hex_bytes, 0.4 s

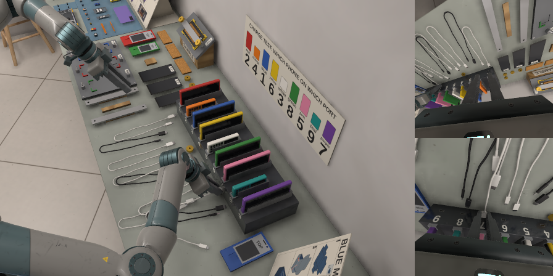R 29 1083 718, 48 85 21, -41 0 91, 15. L -287 910 1039, 52 85 8, -15 0 99, 24. Base. Camera 1122, 0 75 66, 100 0 0

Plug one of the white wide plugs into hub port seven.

8468057E7800800800FFF7FD801807800800800D00800800800
